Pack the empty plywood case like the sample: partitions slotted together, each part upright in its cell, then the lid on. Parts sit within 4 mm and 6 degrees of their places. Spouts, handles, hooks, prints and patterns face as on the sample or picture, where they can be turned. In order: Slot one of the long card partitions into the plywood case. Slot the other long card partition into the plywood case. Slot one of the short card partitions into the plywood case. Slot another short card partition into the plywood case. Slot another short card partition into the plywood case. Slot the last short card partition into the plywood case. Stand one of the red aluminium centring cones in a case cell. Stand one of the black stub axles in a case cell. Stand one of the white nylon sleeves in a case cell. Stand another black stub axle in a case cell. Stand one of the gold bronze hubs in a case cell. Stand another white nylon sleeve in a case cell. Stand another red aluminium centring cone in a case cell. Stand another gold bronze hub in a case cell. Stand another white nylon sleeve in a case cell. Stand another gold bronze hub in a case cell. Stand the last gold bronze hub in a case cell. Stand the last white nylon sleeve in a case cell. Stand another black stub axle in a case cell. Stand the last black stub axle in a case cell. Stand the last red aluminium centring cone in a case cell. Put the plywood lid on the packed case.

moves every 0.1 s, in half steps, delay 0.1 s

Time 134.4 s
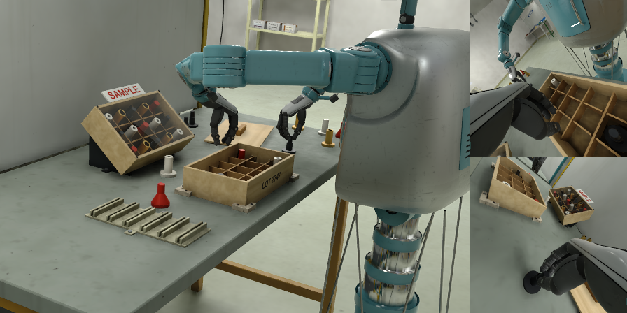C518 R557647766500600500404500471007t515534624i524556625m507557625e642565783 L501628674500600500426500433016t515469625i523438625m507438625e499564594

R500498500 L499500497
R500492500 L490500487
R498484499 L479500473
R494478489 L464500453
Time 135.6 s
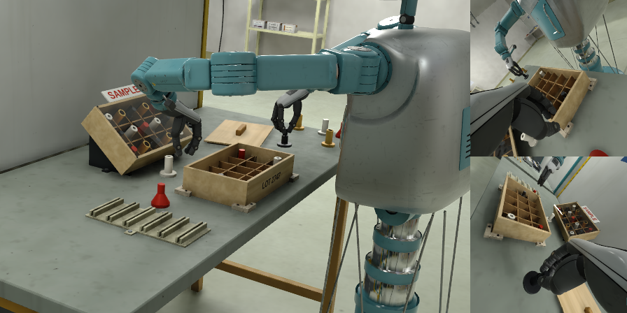C518 R548633739500600500407500464006t516535624i524556625m506557625e628558781 L474628640500600501426501433016t515469625i523438625m507438625e504565580

R474464407500492500500e437482479 L449500433
R472468405499492502500e432482472 L463500451
R472474405499492502500 L475500467
R472482405500492500500 L487500485
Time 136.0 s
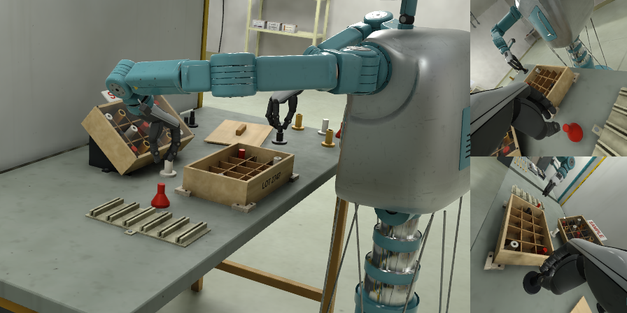C518 R542626719500600500409500458006t516535624i524556626m506557625e613555775 L464628627500600501426501433016t515469625i523438625m507438625e503566581

R472490405500492500500
R473496403498492499500t500514495e428502450
R472498400498492499500e429504444
R471500402499492502500e430508436
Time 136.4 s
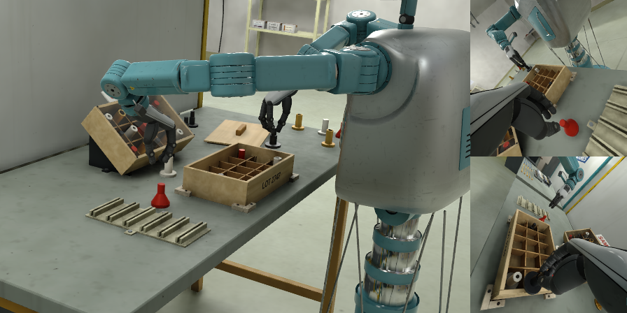C518 R536624698501600500412501453006t516535624i524556625m506557625e596556764 L463627626500600500426500433016t515469625i523438625m507438625e503566582

R472502405499494502500e434508431
R476502412500494500500
R478500422500494500500
R482498442499494502500
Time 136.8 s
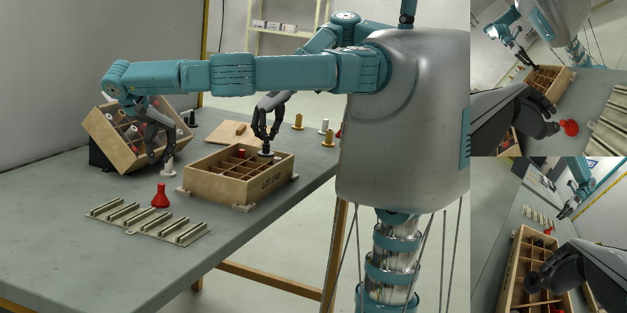C518 R530625678501600500414501449006t516535624i524556625m506557625e584557750 L463628626500600500426500433016t515469625i523438625m507438625e503566582

R490500463e483516475
R497500483e493516490
hold
hold
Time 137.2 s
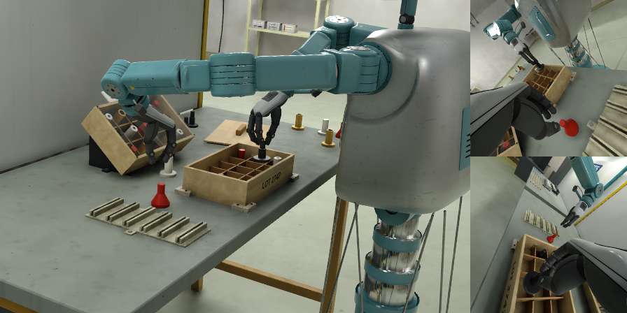C518 R528625671500600500415500447006t516535624i524556625m506557625e582560747 L463628626500600500426500433016t515469625i523438625m507438625e503566582

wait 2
R500498500
hold
L498500499
hold
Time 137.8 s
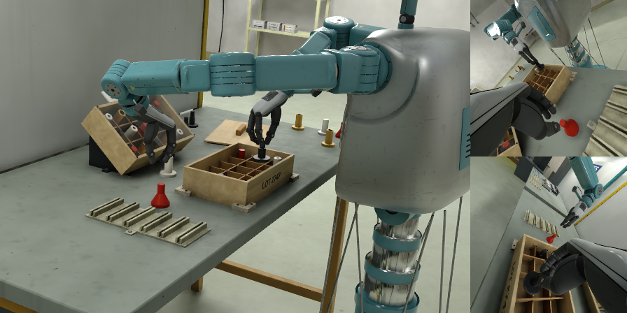C518 R528625671500600500415500447006t516535624i524556625m506557625e582560747 L463628626500600500426500433016t515469625i523438625m507438625e503566582

hold
hold
R500512500497500501500
R502526501494500504500
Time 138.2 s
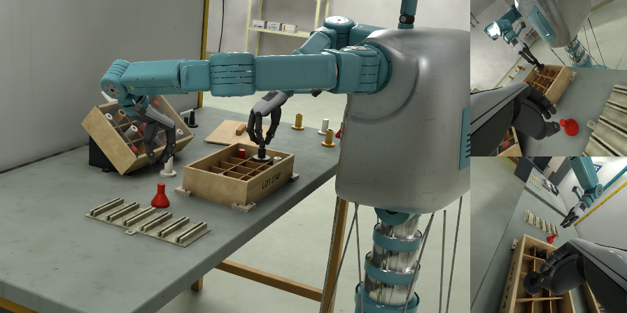C518 R528626671500600499415499447006t516535624i524556625m506557625e582561747 L463628626500600500426500433016t515469625i523438625m507438625e503566582

R502544501
R502554501t499514495m500492496
R501558498
R501554498
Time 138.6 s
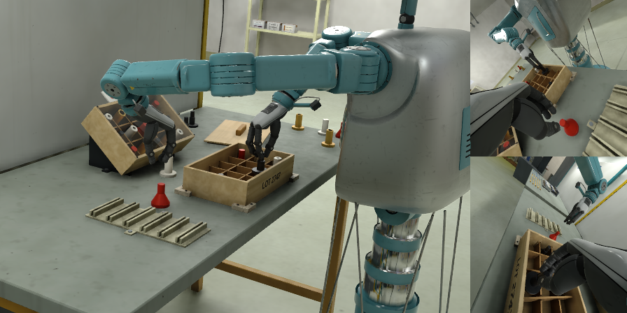C518 R528637671498600497415497447006t515535624i524556625m507557625e582570748 L463628626500600500426500433016t515469625i523438625m507438625e503566582

R500542500
R500530500
R500520500e504528500
R500512500e505528502
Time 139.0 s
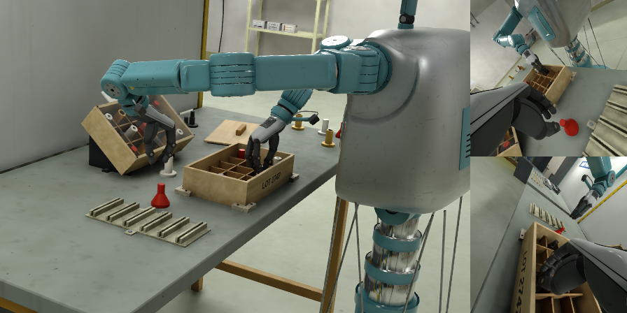C518 R528644670498600497415497447006t515535624i524556625m507558625e583576747 L463628626500600500426500433016t515469625i523438625m507438625e503566582

hold
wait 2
R500504500t500511497i499495498m499493497
Rt500504499i500498499m500498499
Rt500499500i500501500m500501500 L500502500
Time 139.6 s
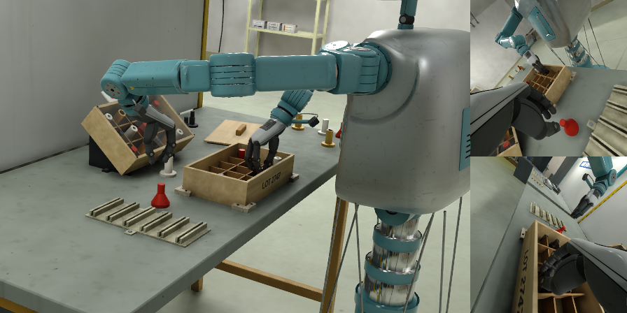C518 R528645670498600497415497447007t515534624i524555625m506557625e583578747 L463628626500600500426500433016t515469625i523438625m507438625e503566582

Rt500499500i500502500m500502500
Rt500498500i500502500m500502500 L500500500
Ri500502500m500502500
hold
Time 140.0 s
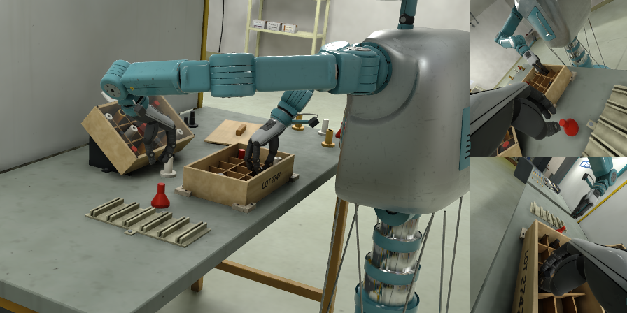C518 R528645671498600497415497447012t515532624i524558625m506560625e583578747 L463628626500600500426500433016t515469625i523438625m507438625e503566582

hold
R499484502t500501500i500503500m500501500
R502466505t500498500i500505500m500503500
R512458523t500492500i500510500m500508500
R523458541m500508500
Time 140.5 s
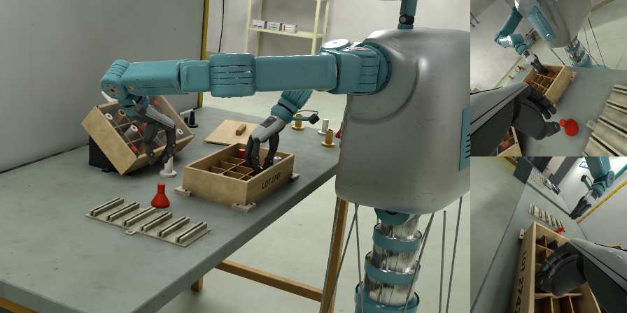C518 R529641672498600497415497447016t515531624i524562625m506562625e584575750 L463628626500600500426500433016t515469625i523438625m507438625e503566582

R534470566501500498500
R543486585e555472568
R546496593
R548498594503500499500
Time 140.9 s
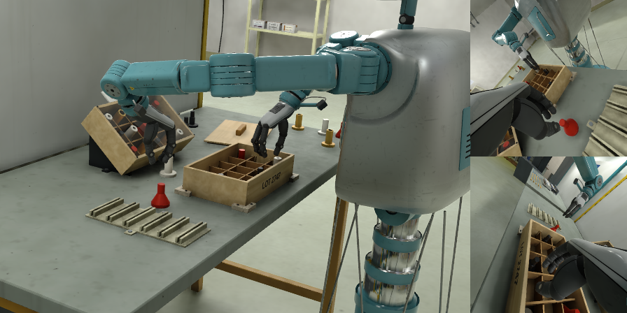C518 R537635687498600498415497447030t515525624i524569625m507569625e596569764 L463628626500600500426500433016t515469625i523438625m507438625e503566582

R548498594503500497500
R547500591
R549502592e581472545
R548502594502500496500e581468538
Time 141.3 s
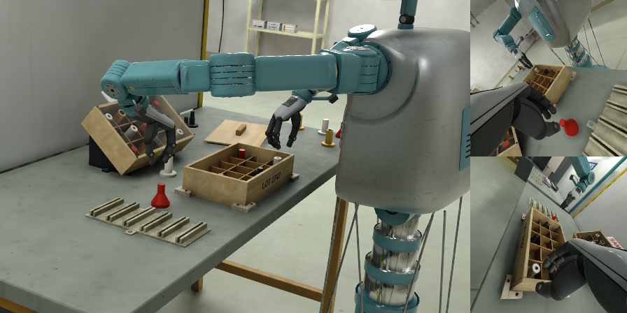C518 R547635707499600499415499447030t515524624i524569625m507570625e614565776 L463628626500600500426500433016t515469625i523438625m507438625e503566582

R546502593e586472534
R546504593
R548504594503500499500
R548504594503500497500
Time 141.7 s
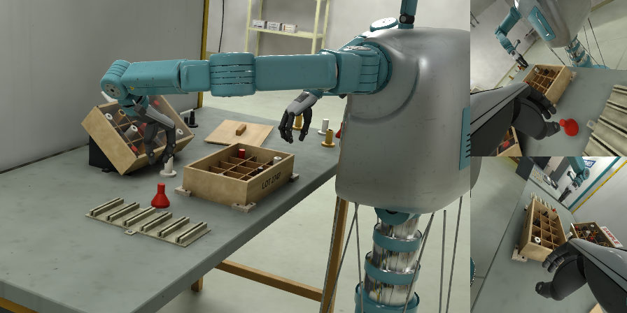C518 R558636727500600499415500447030t515524624i524569625m507570625e633560782 L463628626500600500426500433016t515469625i523438625m507438625e503566582

R546504593
R546504593
R548506594501498498500
R548506594503498497500
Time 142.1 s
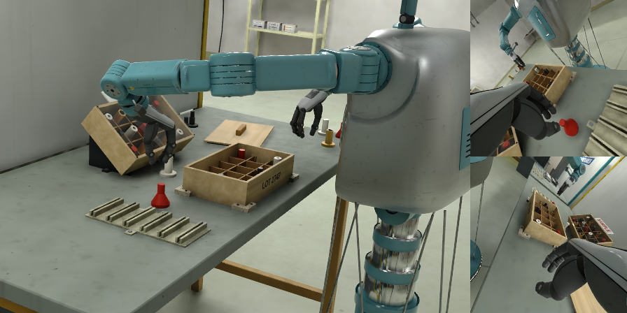C518 R569637748501600500415501447030t515524624i524569625m507570625e652560783 L463628626500600500426500433016t515469625i523438625m507438625e503566582

R546506593
R546504593e554508491
R546504593501500498500e548504491
R548504594e539506491
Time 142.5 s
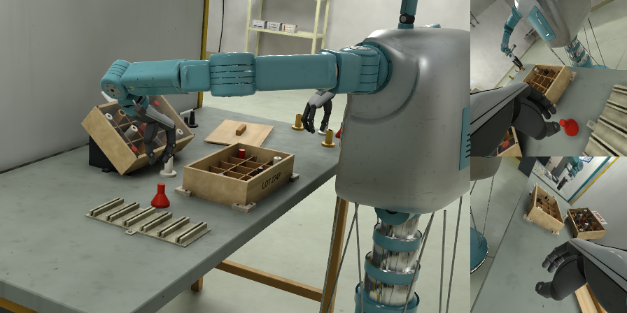C518 R579638768502600501415503447030t515524624i524569625m507570625e664563781 L463628626500600500426500433016t515469625i523438625m507438625e503566582

R546506593503500497500e525506494
R544504588
R537504574
R529504557
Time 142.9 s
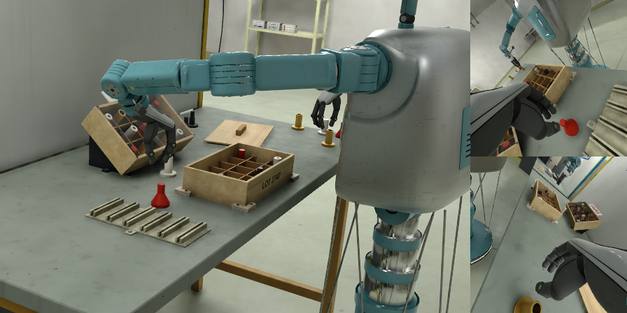C518 R590639787503600502415504447030t515524624i524569625m507570625e669564780 L463628626500600500426500433016t515469625i523438625m507438625e503566582

R517508536
R508512517
R502508505
R501502503501500498500
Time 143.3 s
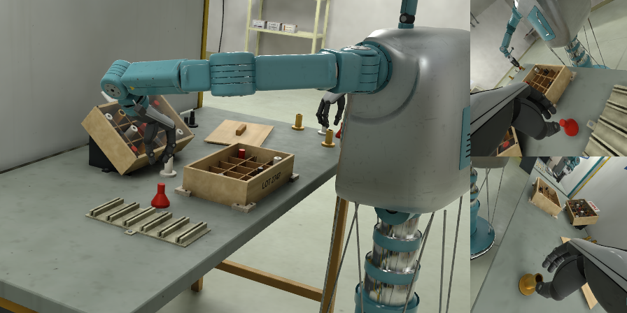C518 R593640794504600502415504447030t515524624i524569625m507570625e669565780 L463628626500600500426500433016t515469625i523438625m507438625e503566582

R500500500
hold
R500502500
R500512500
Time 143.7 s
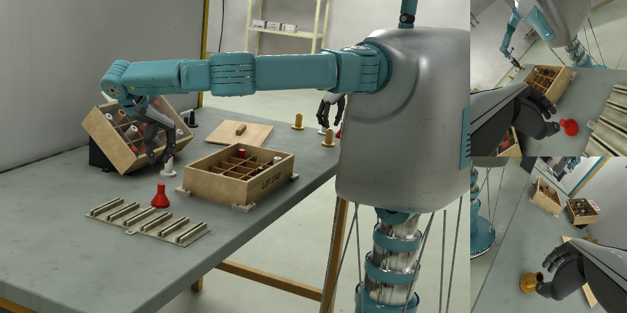C518 R593640794504600503415505447030t515524624i524569625m507570625e669565780 L463628626500600500426500433016t515469625i523438625m507438625e503566582

R500524500
R500530500
R500528500
R500516500
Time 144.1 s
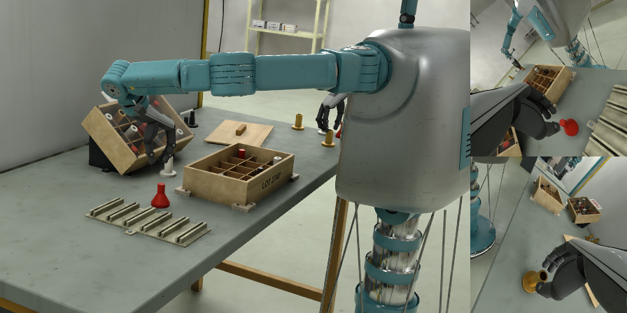C518 R593646794504600503415505447030t515524624i524569625m507570625e667567780 L463628626500600500426500433016t515469625i523438625m507438625e503566582

hold
hold
Rt501503500i500497500m500498500
Rt501505500i500495500m500496500
Ri500495500m500496500
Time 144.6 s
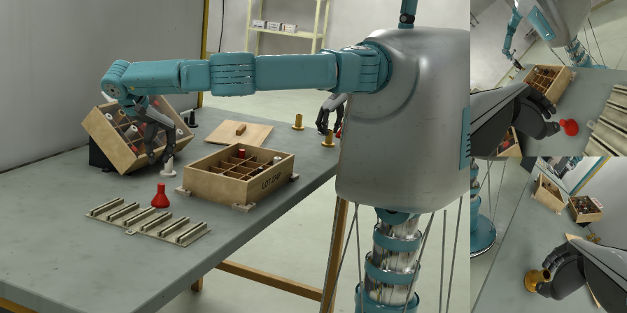C518 R593647794504600503415505447025t515527624i524567625m506568625e667567781 L463628626500600500426500433016t515469625i523438625m507438625e503566582

Rt500504500i500495500m500496500
Rt500504500i500495500m500496500
Rt500499500i500499500m500496500
Rm500498500
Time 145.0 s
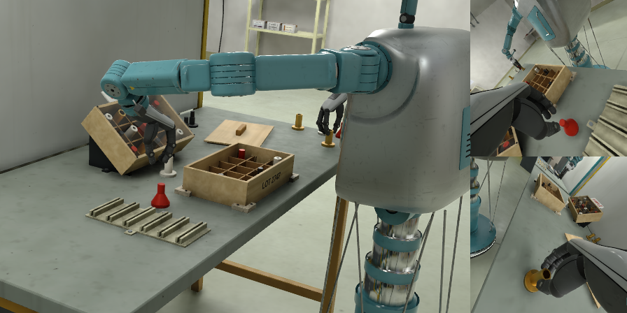C518 R593647794504600503415505447019t515529625i524563626m507563625e667567781 L463628626500600500426500433016t515469625i523438625m507438625e503566582

Rt500506498i499496499m500499499
Rt501513496i499493498m500497498
Rt501513497
hold
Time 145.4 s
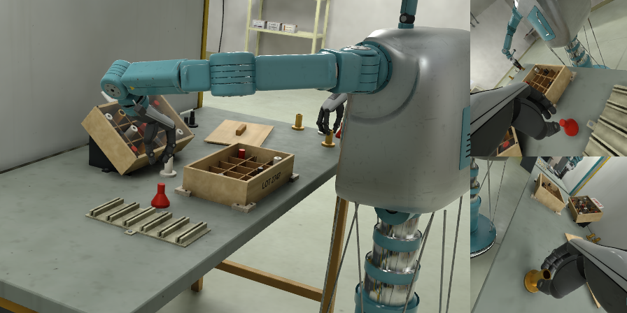C518 R593647794504600503415505447017t515530624i524562625m507563625e667567781 L463628626500600500426500433016t515469625i523438625m507438625e503566582

Rm499496499
hold
hold
R498492499
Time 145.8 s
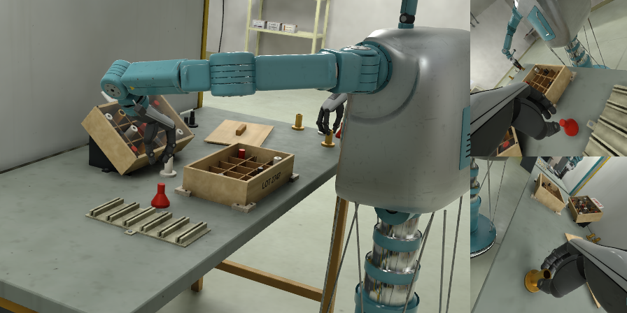C518 R593647794504600503415505447017t515531624i524562625m506563625e667567781 L463628626500600500426500433016t515469625i523438625m507438625e503566582

R499486497
R494482489
R487482475
R475480454i499494498m500495498
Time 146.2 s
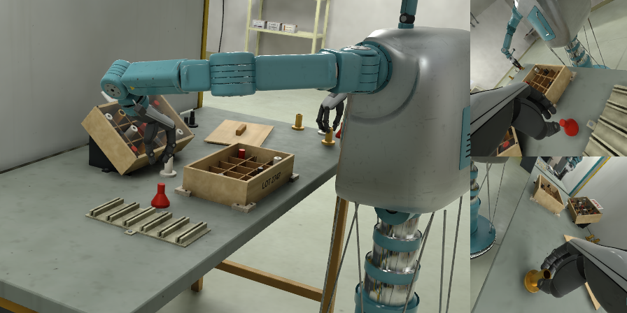C518 R592644791504600503415505447017t515531624i524562625m506563625e668566780 L463628626500600500426500433016t515469625i523438625m507438625e503566582

R464480434500498500500t502512497i499493498m500494498e492484503
R457480420t502514496i498492498m500493497e482482505
R456478412e475484506
R456478408t502515496i498491497m500493497
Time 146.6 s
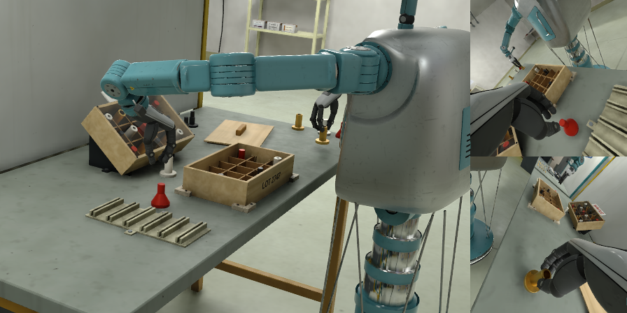C518 R583639775505600503416506446016t515531624i523561626m506563625e665563781 L463628626500600500426500433016t515469625i523438625m507438625e503566582

R455478410i499491497
R453476409
R453478409
R453478409e435476504
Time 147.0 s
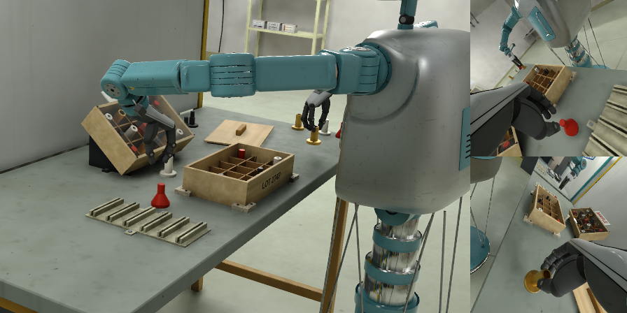C518 R573635755505600503416506446016t515531624i524561625m506563625e654559783 L463628626500600500426500433016t515469625i523438625m507438625e503566582

R455478410e426470500
R456478408e421472495
R455480410e418480492
R453476409e414484486
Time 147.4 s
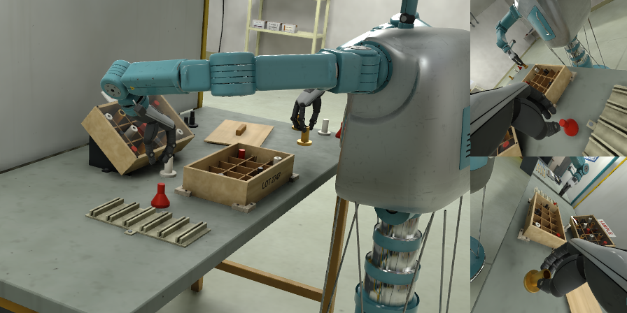C518 R562630736504600503416506446016t515531624i524561625m506563625e637553782 L463628626500600500426500433016t515469625i523438625m507438625e503566582

R453478409e411484478 Le503496499
R453476409
R455480410
R455486410
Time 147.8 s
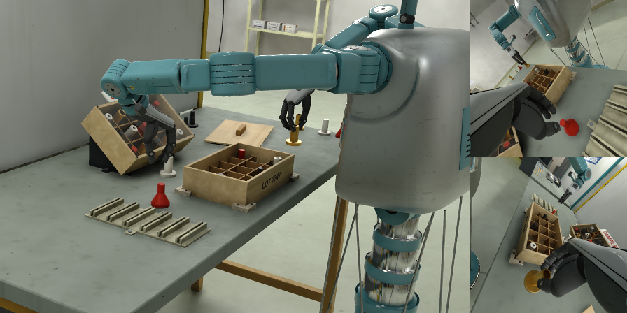C518 R552626716505600503416506446016t515531624i524561625m506563625e617551777 L463628626500600500426500433016t515469625i523438625m507438625e503566582

R453490409e412500452
R454494407e413498444
R453498409
R456500417
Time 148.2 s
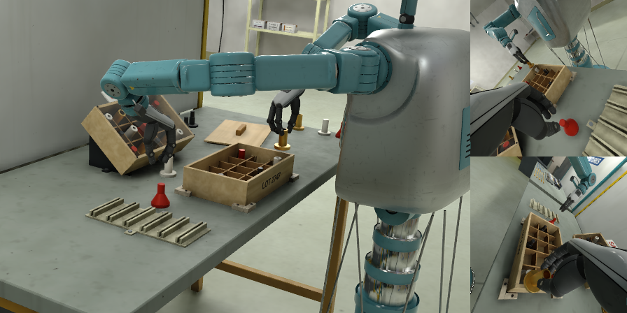C518 R542624696505600503416506446016t515531624i524561625m506563625e598551765 L463628626500600500426500433016t515469625i523438625m507438625e503565582

R463502426
R473502447
R483500464
R492498483
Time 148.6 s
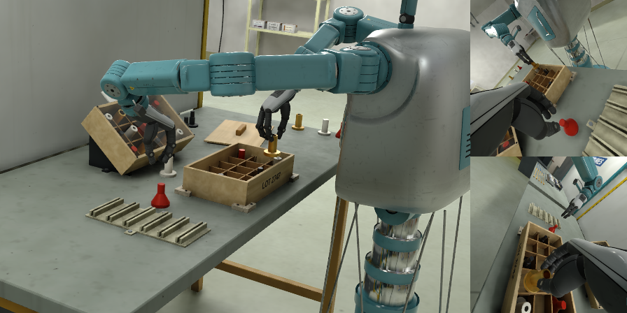C518 R535625684505600503416506446016t515531624i524561625m506563625e588553756 L463628626500600500426500433016t515469625i523438625m507438625e503566582

hold
hold
R500500500
R500502500
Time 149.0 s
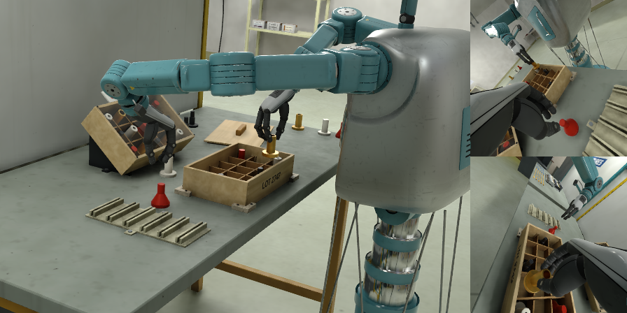C518 R535625683504600503416505446016t515531624i524561625m506563625e588554755 L463628626500600500426500433016t515469625i523438625m507438625e503566582

R501512503499500502500
R502524505497502501500e502512505
R501542503
R499554502
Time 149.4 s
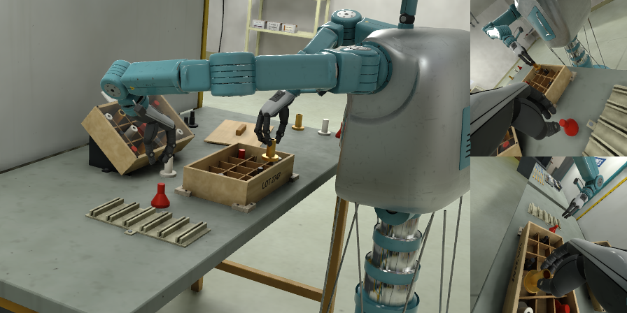C518 R535630684504600502415504447016t515531624i524561625m506563625e588557756 L463628626500600500426500433016t515469625i523438625m507438625e503566582

R500558500
R502554501
R501542498
R500530500
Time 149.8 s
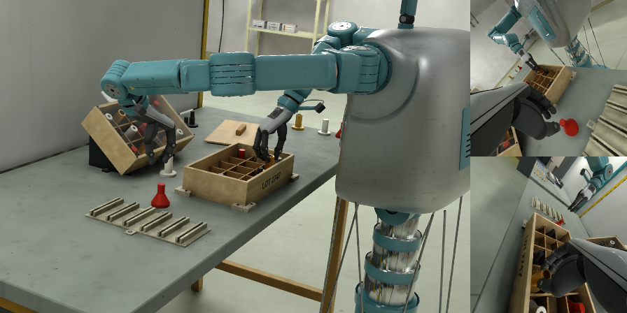C518 R535642683504600502415504447016t515531624i524561625m506563625e587566755 L463628626500600500426500433016t515469625i523438625m507438625e503566582

R500520500
R500512500
hold
R500502500
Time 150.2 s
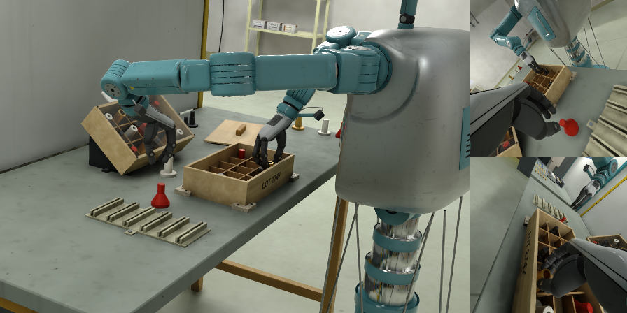C518 R535645683504600502415504447016t515531624i524561625m506563625e587568755 L463628626500600500426500433016t515469625i523438625m507438625e503566582

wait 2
Rt502511497i499494498m500495498
R500504500t501504499i500498499m500498499
Rt500499500i500501500m500501500
Rt500499500i500501500m500501500
Rt500498500i500502500m500502500
Rt500498500i500503500m500503500
Rt500497500m500503500
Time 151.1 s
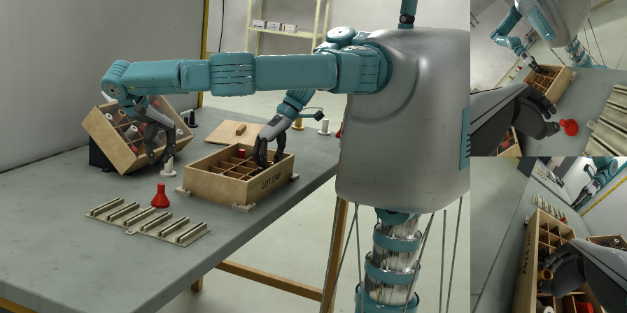C518 R535645683504600502415504447021t515528624i524563625m507565625e587569755 L463628626500600500426500433016t515469625i523438625m507438625e503566582

R502490501t500498500i500504500
R503474503t500499500m500500501e502474505
R507462518t500499500i499503500m500501500e513464519
R515458544500504500500m500501500e530462535
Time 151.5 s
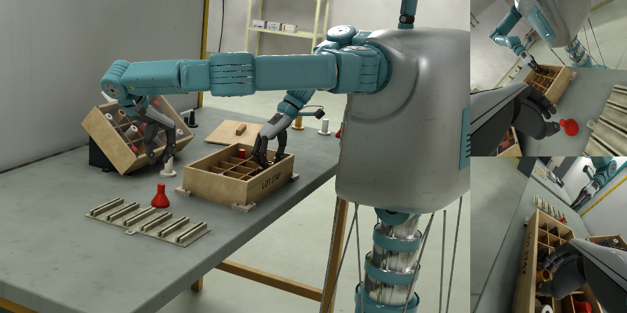C518 R536642684504600502415504447026t515526624i524567625m507567625e588564756 L463628626500600500426500433016t515469625i523438625m507438625e503566582

R526464570499508502500e551466553
R535478588499510502500
R539490599500510500500
R540496601500510500500
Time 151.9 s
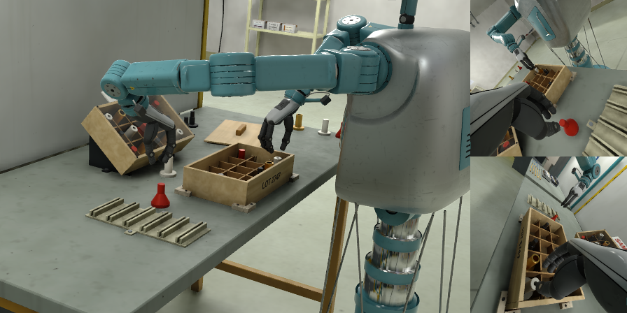C518 R542635700503600501412503452027t515526624i523568625m507568625e602559769 L463628626500600500426500433016t515469625i523438625m507438625e503566582

R540500601500510500500e586484552
R540502601500510500500e588482544
R540504601500510500500e586486534
R539504603500510500500
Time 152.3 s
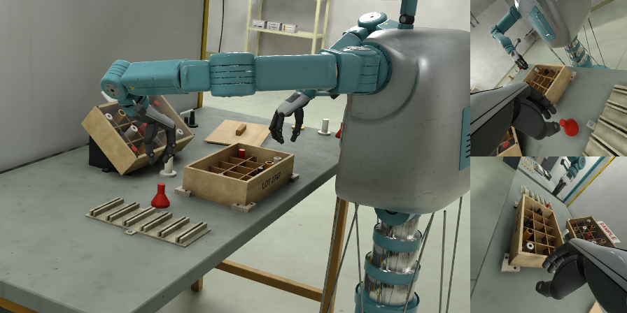C518 R551635722502600500409502459028t515526624i523568625m507568625e622556779 L463628626500600500426500433016t515469625i523438625m507438625e503566582

R540504601501510498500
R538504600501512498500e592510519
R538502600500512500500e596526515
R541504604500510500500e586518508
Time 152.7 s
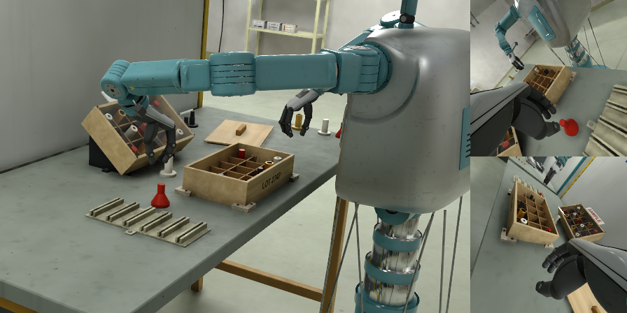C518 R560636744502600500406502467028t515526624i523568625m507568625e642558783 L463628626500600500426500433016t515469625i523438625m507438625e503565582

R539506603500508500500
R538504602502510501500
R540502601502510501500
R540504601500510500500
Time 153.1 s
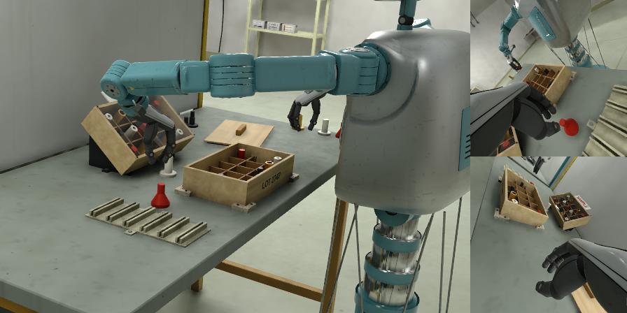C518 R569637766501600500403501474028t515526624i523568625m507568625e658560783 L463628626500600500426500433016t515469625i523438625m507438625e503566582

R538504600500510500500
R538504600502510501500e534506493
R540504601502510501500
R539502603502510501500
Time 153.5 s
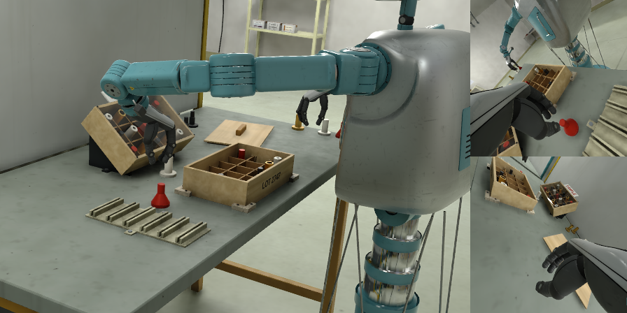C518 R577638788500600500402500481028t515526624i523568625m507568625e666563781 L463628626500600500426500433016t515469625i523438625m507438625e503566582

R539504603500510500500
R538504602500510500500
R538504600502510501500
R539504599503510499500e481506504
